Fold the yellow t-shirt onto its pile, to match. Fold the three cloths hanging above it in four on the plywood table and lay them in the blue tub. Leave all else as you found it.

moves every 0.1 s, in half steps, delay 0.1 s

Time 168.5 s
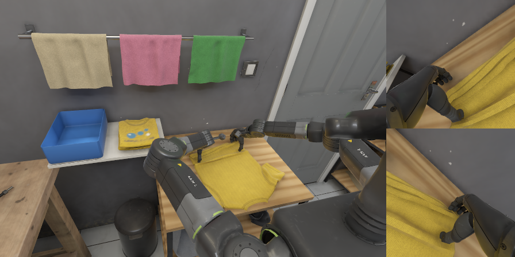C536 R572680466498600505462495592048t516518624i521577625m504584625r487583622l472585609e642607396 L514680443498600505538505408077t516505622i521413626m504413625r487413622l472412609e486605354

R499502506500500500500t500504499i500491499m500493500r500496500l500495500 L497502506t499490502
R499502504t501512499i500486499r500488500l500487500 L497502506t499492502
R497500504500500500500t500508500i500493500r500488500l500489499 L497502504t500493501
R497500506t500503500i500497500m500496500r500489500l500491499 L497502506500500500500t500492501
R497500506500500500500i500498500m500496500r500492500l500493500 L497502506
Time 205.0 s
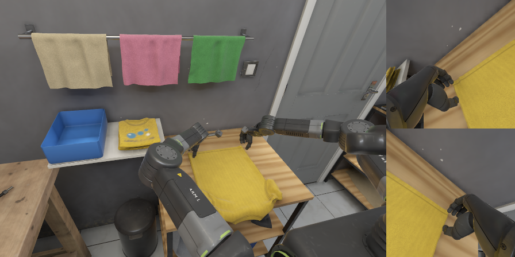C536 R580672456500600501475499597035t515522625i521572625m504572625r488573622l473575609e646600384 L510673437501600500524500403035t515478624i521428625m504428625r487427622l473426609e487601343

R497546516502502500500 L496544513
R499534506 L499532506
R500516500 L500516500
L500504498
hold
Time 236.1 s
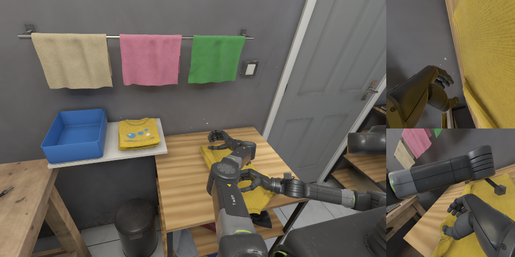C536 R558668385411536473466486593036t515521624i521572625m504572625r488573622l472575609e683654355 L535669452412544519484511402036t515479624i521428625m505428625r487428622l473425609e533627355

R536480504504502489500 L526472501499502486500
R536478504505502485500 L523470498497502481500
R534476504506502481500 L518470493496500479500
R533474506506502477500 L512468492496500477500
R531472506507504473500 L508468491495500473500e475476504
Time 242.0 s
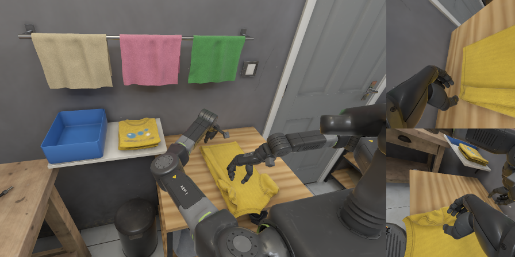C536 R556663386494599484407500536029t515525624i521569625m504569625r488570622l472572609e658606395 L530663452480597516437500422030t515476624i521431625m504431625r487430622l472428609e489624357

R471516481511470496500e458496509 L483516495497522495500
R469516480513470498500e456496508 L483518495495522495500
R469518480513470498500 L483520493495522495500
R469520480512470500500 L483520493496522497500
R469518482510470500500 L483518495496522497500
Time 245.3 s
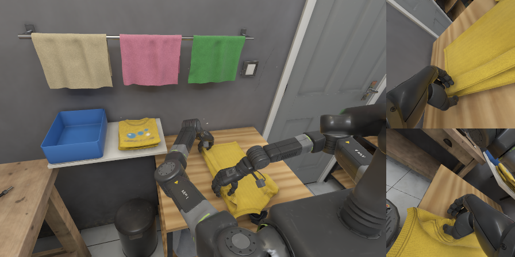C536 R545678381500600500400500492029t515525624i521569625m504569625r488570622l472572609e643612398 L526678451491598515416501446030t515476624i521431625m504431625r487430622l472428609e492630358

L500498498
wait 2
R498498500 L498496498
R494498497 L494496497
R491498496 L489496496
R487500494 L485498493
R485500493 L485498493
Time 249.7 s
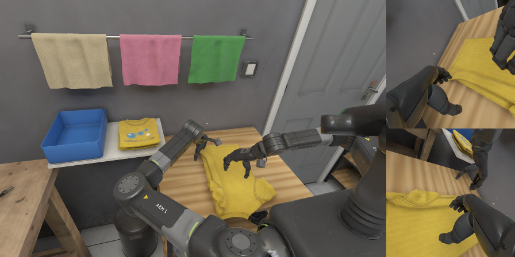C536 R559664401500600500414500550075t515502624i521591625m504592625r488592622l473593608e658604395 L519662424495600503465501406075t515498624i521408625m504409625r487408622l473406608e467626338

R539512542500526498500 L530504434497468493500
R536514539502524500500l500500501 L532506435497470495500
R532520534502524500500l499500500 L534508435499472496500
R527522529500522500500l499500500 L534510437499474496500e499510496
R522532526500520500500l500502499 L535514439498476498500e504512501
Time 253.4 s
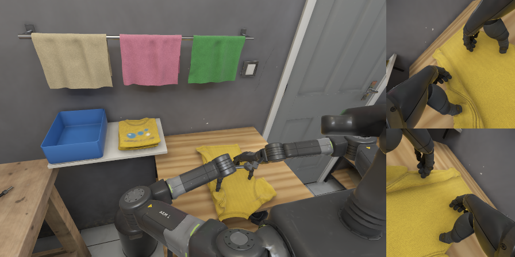C536 R572681415500600501436499577075t515502625i522592625m504592625r488592622l473590609e665615393 L536677396501600497511497401075t515498624i521408625m504409625r487408622l473406608e470638335

Rt500505500i499497500m500498500r500494500l499498501 L502508498
Rt500508500i499495500m500497500
Rt500507500 L500500498
Rt500505500m500497500r500497500l500497500
Rm500497500r500497500l500496500 Li501500500
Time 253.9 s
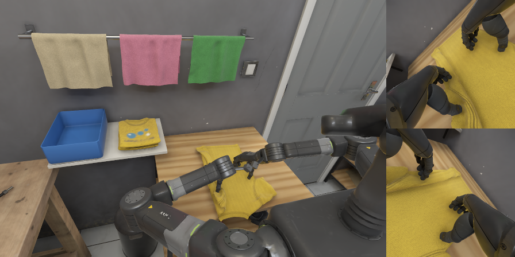C536 R572681415500600501436499577068t515505625i521588625m504590625r488586622l472588610e665615393 L537679396501600497511497401075t515498624i521408625m504409625r487408622l473406608e470639335

Rt500502500r500497500
Rt500501500 Lm500499500
hold
Rt500501500r500499500l500499500
hold
Rt500501500 Lt500499500i500499500
L500500498m499500500
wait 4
L496500499
L490500498i499500500
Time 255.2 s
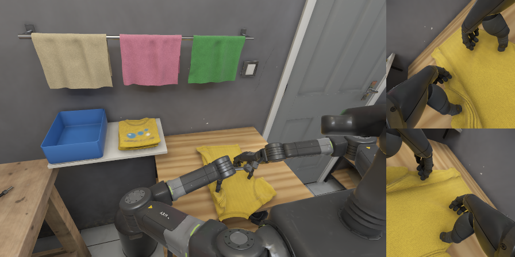C536 R572681416500600501436499577068t515505624i521587625m504588625r488582622l472584609e665615393 L536679396501600497511497401075t515498624i521408625m503408625r487408622l473406608e470639334

L485500495m501500500
L481500494
L481500494
L480500496i500501500
L480500496
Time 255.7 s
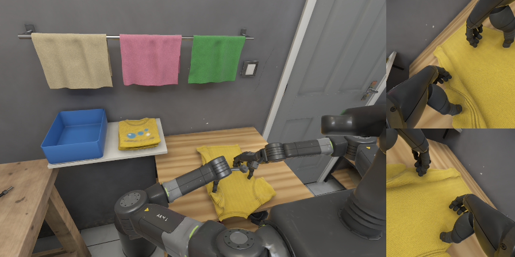C536 R572681416500600501436499577068t515505624i521587625m504588625r488582622l472584609e665615393 L532679395501600497511497401075t515498624i521408625m505408625r487408622l473406608e467638331

L483500495t500501500i501501500
L483500495
L483500495
L483500495
L481500494
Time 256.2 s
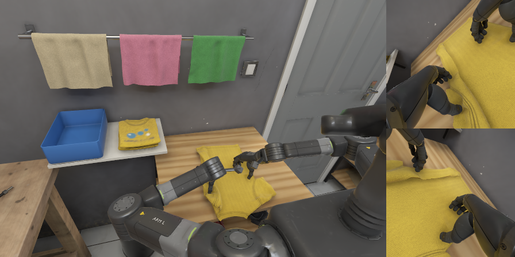C536 R572681416500600501436499577068t515505624i521587625m504588625r488582622l472584609e665615393 L527679394501600497511497401075t515498624i522409625m504408625r487408622l473406608e464637327

L482500497t499500499i499500500
L482500497
L482500497t499500500
L483500495
L483500495502498500500t500500501
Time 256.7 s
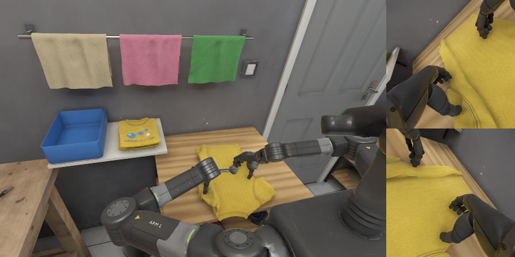C536 R572681416500600501436499577068t515505624i521587625m504588625r488582622l472584609e665615393 L522680394501600497511497401075t515499624i521408625m504408625r487408622l473406608e461636324

L483500495
L483500495
L483500495t500499500
L482502497
L482502497
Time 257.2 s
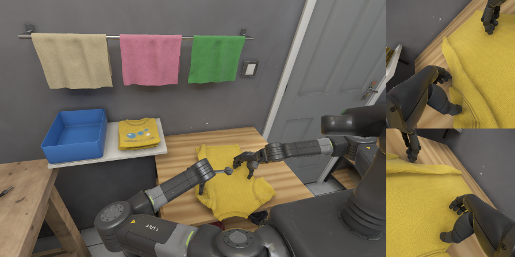C536 R572681416500600501436499577068t515505624i521587625m504588625r488582622l472584609e665615393 L517680393501600498512498401075t515498625i521408625m504408625r487408622l473406608e459635319

L481500494
L481500494
L483500495
L483500495
L483500495
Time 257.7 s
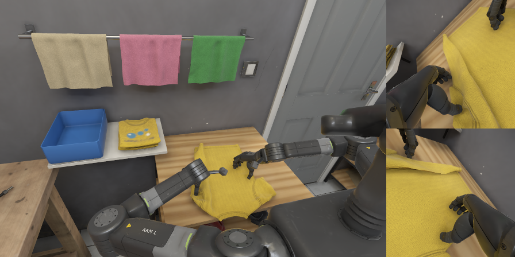C536 R572681416500600501436499577068t515505624i521587625m504588625r488582622l472584609e665615393 L512680392501600497512497401075t516498625i521408625m504408625r487408622l473406608e456633315

L484500497t499500500
L486500498
hold
L496500497t498500500
hold
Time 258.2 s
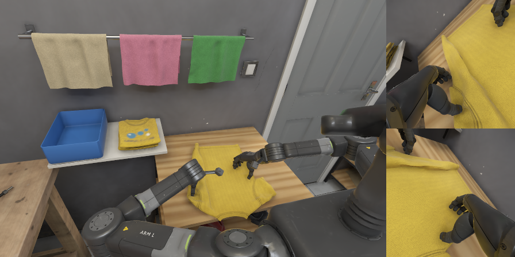C536 R572681416500600501436499577068t515505624i521587625m504588625r488582622l472584609e665615393 L509680391501600497512497401075t516498625i521408625m504408625r487408622l473406608e455632312

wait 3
Lt499499499
hold
L498500498
L494500499t499499500
L490498498502502500500
L486498498
L485500495t500499501
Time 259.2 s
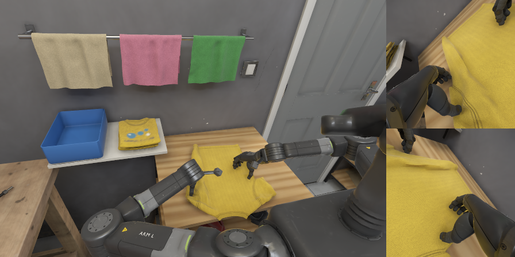C536 R572681416500600501436499577068t515505624i521587625m504588625r488582622l472584609e665615393 L508680391500600498511498401075t515498624i521408625m504408625r487408622l473406608e454631311

L485500495502500502500
L488498498
Rr500499500 L490500498
L494500499502500500500
L498500498
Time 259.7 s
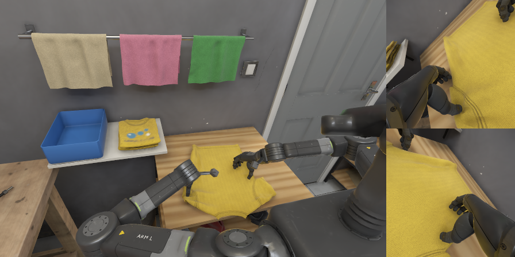C536 R572681415500600501436499577068t515505624i521587625m504588625r488582622l472584609e665615393 L504680391500600498511498401075t516498625i521408625m504408625r487408622l473406608e454630308

Lt498500500
hold
Lt499498500i500503500m500502500r500502500l500502501
L498488500502504500500t499493500i500508500m500508500r500508500l500507502
L498472502502508500500t499489500i500512500m500512500r500512500l500511501
L494456509504516503500t500489500i500512500m499512500r500512500l500512501
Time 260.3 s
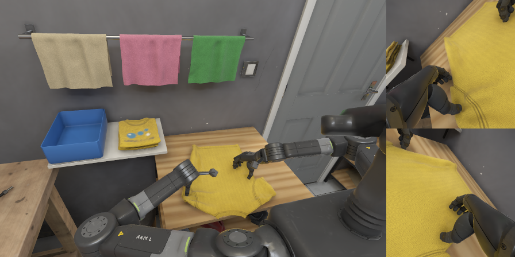C536 R572681416500600501436499577068t515505624i521587625m504588625r488582622l472584609e665615393 L504679391500600499510499400066t515494625i521414625m505413625r487413622l473412609e453630308

L495446517504524503500t500490500i500512500m499512500r500512500l500511500
L495452528501532504500t500490500i500511500m500511500r500511500l500510500
L495462540501534504500t500490500i500505500m500505500r500505500l500503500
L495470550501534504500t500499500i500501500r500505500l500504500
L496474556501534504500t501491498i500506499m500504499r500502500l500502500
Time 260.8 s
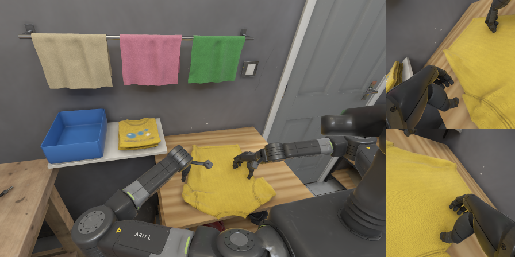C536 R572681416500600501436499577068t515505624i521587625m504588625r488582622l472584609e665615393 L502667399496600501482500402035t515479625i521429625m504428625r487428622l473426610e453625311

L497478560501536504500t500499500i500502500m500502500l500500499
L497482560503536505500t500494499i500502500l500501500
L497486560503536505500t501487497i500506499m500503499
L497488562503534505500t500500501i500499500m500501500l500501500
L499490563503534505500t500504501m500499500
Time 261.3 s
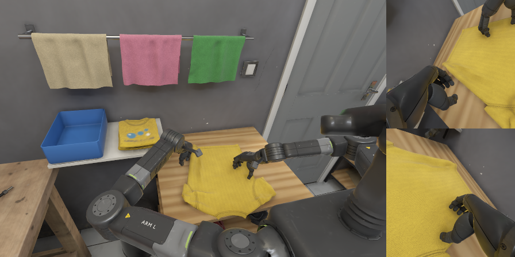C536 R572681416500600501436499577067t515505624i521587625m504587625r488582622l472584609e665615393 L500664416493600504452500412019t516468623i521435625m504432625r487430622l473428609e458625324

L499494561503536505500m500498501e529494554
L500498557505536505500
L500502557505534505500
Rt500501500 L502506555505534505500
L502510555505536505500
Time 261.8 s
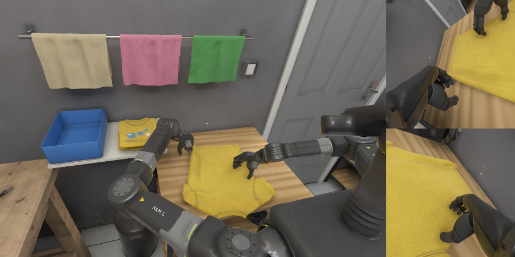C536 R572681416500600501436499577067t515505624i521587625m504587625r488582622l472584609e665615393 L500664432492599509427500432030t515476624i521431625m504430626r487430622l473428609e467624338

L502516557505536505500
Rm500499500 L504518556505534505500
L506518548506528503500
L504514533504520503500
L501506518504512503500
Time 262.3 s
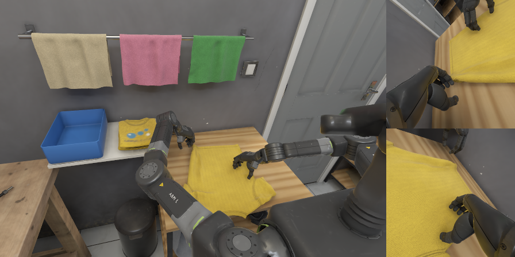C536 R572681416500600501436499577067t515505624i521587625m504587625r488582622l472584609e665615393 L501669445493599515411501454030t515476624i521431625m504430626r487430622l473428609e482624353

hold
hold
hold
hold
hold
R502494498 L507500497
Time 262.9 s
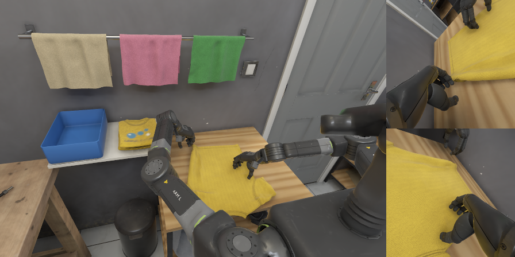C536 R572681416500600501436499577067t515505624i521587625m504587625r488582622l472584609e665615393 L501669446492598516410500456030t515476624i521431625m504430626r487430622l473428609e483624354

R502482502500502500500 L513500498
R498470512l500499500 L520500500
R494464521500504500500t500499500i500503500m500503500r500509500l500505500 L526500501
R490474533500506500500t500496500i500505500m500505500r500511500l501508499 L526502501
R486488542500508500500 L522500502
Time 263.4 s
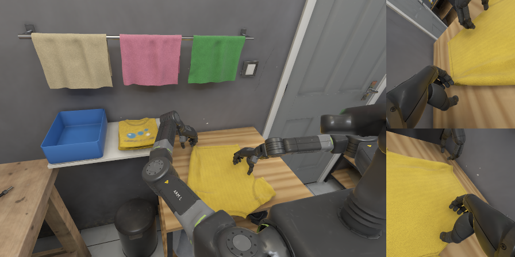C536 R571675420500600500439500579070t515504624i521590625m504589625r488589622l472589609e664612394 L506670446492598516410500456030t515476624i521431625m504430626r487430622l473428609e484625354

R485496548502506500500l500505498 L516500503
R485498550502506500500e474496508 L512500502
R485498548e474496508 L510500500
R483498548500506500500e472498507 L511498498
R485496548500506502500e470502507 L511500498
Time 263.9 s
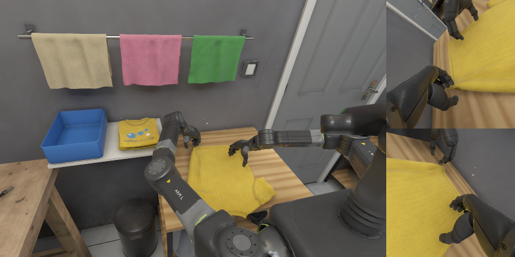C536 R567675432500600501442499582075t515501624i521592625m504591625r488592622l473591609e658611395 L509670447492598516410500456030t515476624i521431625m504430626r487430622l473428609e485625355

R485496550502506502500e468502506 L510500500
R485498548502506500500 L510502500
R486500546500506500500 L510504500
R488510543500508500500 L510510502
R492524533502508500500 L510516502
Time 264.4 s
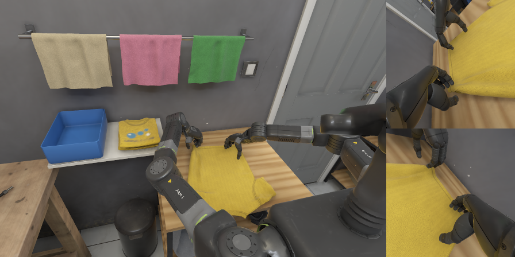C536 R562676446499600500448500585075t515501624i521592625m504591625r488592622l473591609e649612397 L511672448492598516410500456030t515476624i521431625m504430626r487430622l473428609e487626356

R496528522502508500500 L506518501
R498522512 L504514501
R499512504
hold
Rt500501500
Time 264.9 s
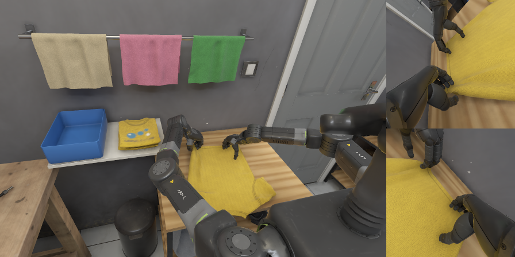C536 R562681450499600501451499587075t515501624i521592625m504591625r488592622l473591609e646616397 L512675449492598516410500456030t515476624i521431625m504430626r487430622l473428609e488627356

Rm500501501 L500498498
hold
R500500498
R500502498
Rt501501500
R500504498
Rm501501500
hold
Rm501502500
hold
Rt501502501
hold
Rm500501500 L500500498
L500506498
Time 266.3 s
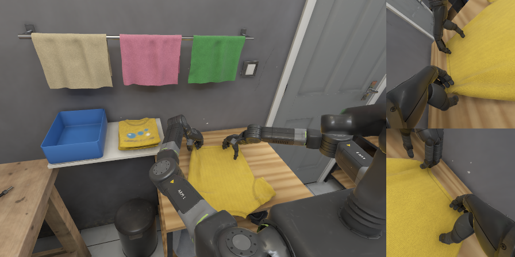C536 R562681450499600501451499587075t515501625i521592625m505592625r488592622l473591609e646616397 L512675449492598516410500456030t515476624i521431625m504430626r487430622l473428609e489627356

L498512498
Rt501502500 L498514498
Rm499501501 L498514498
hold
L500502498
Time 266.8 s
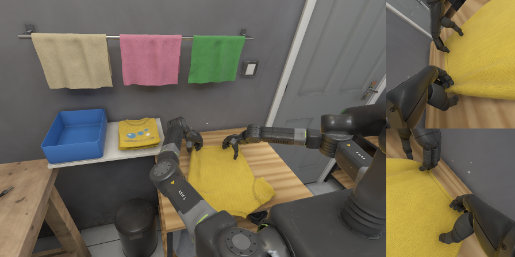C536 R562681450499600501451499587075t515502625i521592625m504592625r488592622l473591608e645616397 L512679449492598516410500456030t515476624i521431625m504430626r487430622l473428609e489629356

Rt501502500m500501500
hold
L500496498
R502504498 L503480496
L503464496
L502456498e491476503
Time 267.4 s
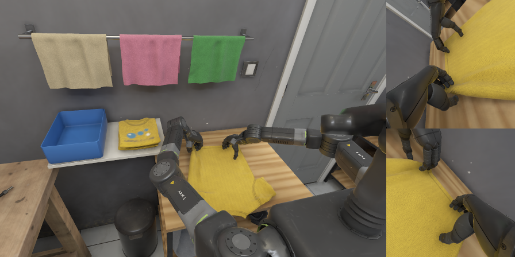C536 R562681450499600501451499587075t515502624i521592625m504592625r488592622l473591608e646616397 L512676448492598516410500456030t515476624i521431625m504430626r487430622l473428609e488628356

L502458498
L502472498
hold
L500496498
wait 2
R507502497500502500500
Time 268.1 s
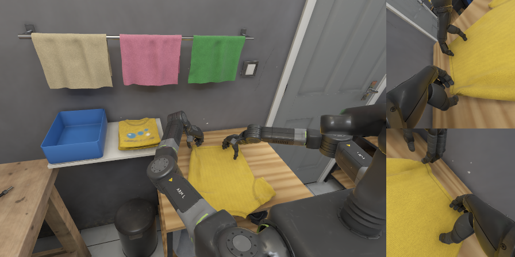C536 R562681450499600501451499587075t515502624i521592625m504592625r488592622l473591608e646616397 L512670448492598516410500456030t515476624i521431625m504430626r487430622l473428609e487624356

R511502498
R516502499500502500500
R520500502500504500500 L503498496
R524500502t499500500
R522500500500504500500m500499500
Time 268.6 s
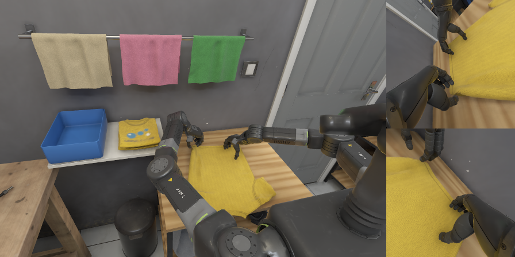C536 R564681450499600501452499588074t516503625i521592625m504593625r488592622l473591608e648616397 L512670448492598516410500456030t515476624i521431625m504430626r487430622l473428609e487624356

R522500500500504500500t498499500
R522500500500504500500
R522500500500504500500t498499500
R520500500500504500500t498499500
R522500500500504498500
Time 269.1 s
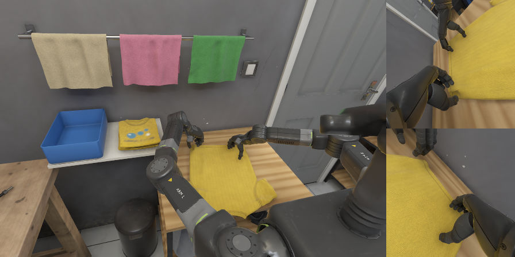C536 R569681450499600501455499590075t515502625i521592625m504592625r488592622l473591608e653616396 L512670448492598516410500456030t515476624i521431625m504430626r487430622l473428609e487625356

R522500502500504498500
R522500502500504500500m500499501
R522500500500504500500
R522500500500504500500
R520500500500504500500m500499500
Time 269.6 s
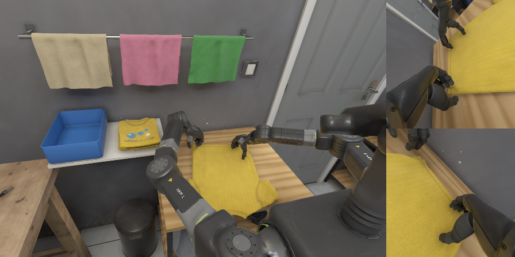C536 R574681451500600501458499591075t515502625i521592625m504592626r488592622l473591608e656616396 L512670448492598516410500456030t515476624i521431625m504430626r487430622l473428609e487625356

R516500499
R514500501500502500500
R508500499
Rm499500500
Rt499500499
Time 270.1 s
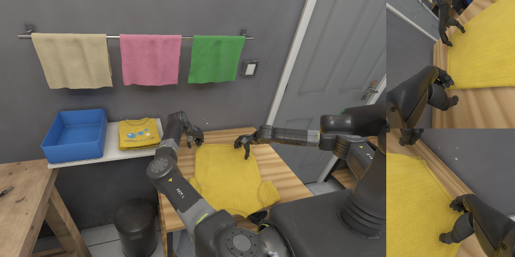C536 R577681451499600501460499592075t515502625i521592625m504591626r488592622l473592608e658616395 L512670448492598516410500456030t515476624i521431625m504430626r487430622l473428609e487625356

hold
R500498498m500500499
R499488494500498500500 L502498500500502500500
R496474489498496500500 L504500503502502500500
R489456484498494500500t501500501 L505500505504504499500
R482448474498492500500 L507502505504506499500
R477456459498490500500m500500501 L506502503502506498500
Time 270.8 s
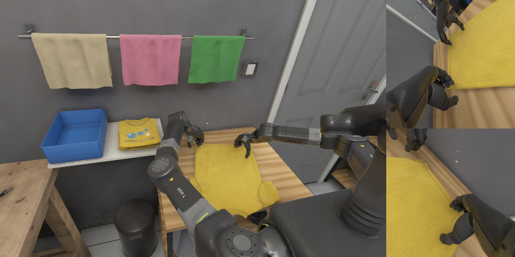C536 R576675449500600500458500591075t514502624i521592625m504591625r488592622l473592608e659613395 L513671450493598518409501458030t515476624i521431625m504430626r487430622l473428609e489625357

R473472448500492500500 L506502501502504498500
R470484442500494500500e491488503
R468488441500494498500 L504500499
R468488439500494500500 L502498500502500498500
R471492438498496500500
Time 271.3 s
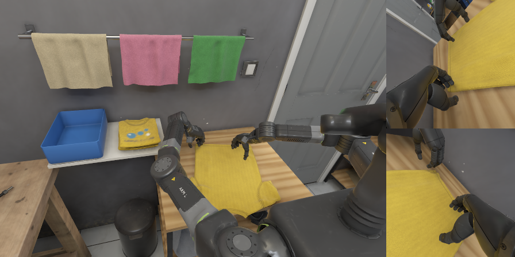C536 R569669437500600500452500588075t515502625i521592625m504591626r488592622l473592608e658610396 L514671450494598519408503460030t515476624i521431625m504430626r487430622l473428609e490625358

R472492440500496500500 L502498498
R470492440500496500500 L502498498500502500500
R470494440500496500500
R471494438e473494505 L502498498
R473494438498498500500 L502498498502500500500
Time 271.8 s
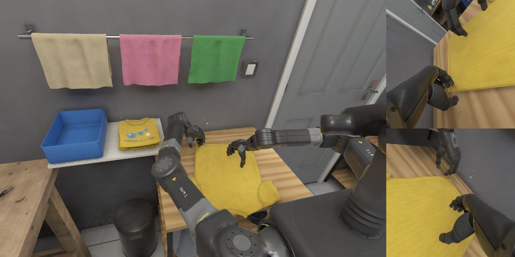C536 R561668420500600500449500586075t515502625i521592625m504591626r488592622l473592608e652610397 L514672451495598520408504461030t515476624i521431625m504430626r487430622l473428609e490625358

R472494440500496500500
R470496440 L500500498
R470496440500498500500 L502500498500502498500
R470496440 L504500499
R470498440e457498502 L504500499
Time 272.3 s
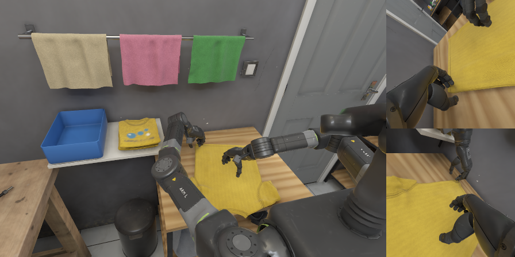C536 R553667404500600500447500585075t515502625i521592625m504591626r488592622l473592608e643610398 L515672451496598521408505462030t515476624i521431625m504430626r487430622l473428609e491626358

R470500440e453498502 L504502501502502498500
R472504442 L504504501
R473516444 L504506503504502499500
R475528449 L505508505505504497500
R479542458 L506514503503504496500
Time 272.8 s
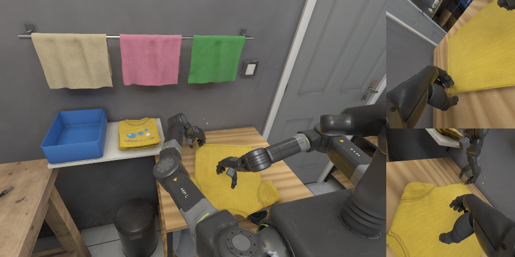C536 R546668391500600500447500585075t515502625i521592625m504591626r488592622l473592608e633611398 L515673452498597523407506463030t515476624i521431625m504430626r487430622l473428609e492626358

R485548469 L506520501503504496500
R493544482 L502524500
R497534491502498500500e492516497 L502524500
R500518498 L502514498
R502504498
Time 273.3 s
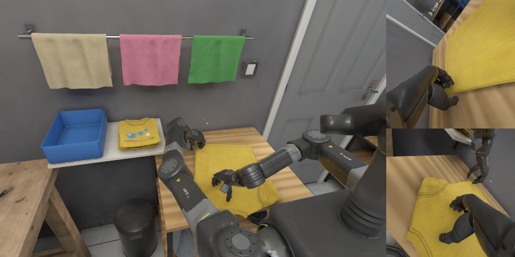C536 R542680384500600501446500584075t515502625i521592625m504591626r488592622l473592608e626618396 L516680453501597524407509466030t515476624i521431625m504430626r487430622l473428609e496629360

hold
hold
L502498498
hold
L502498498
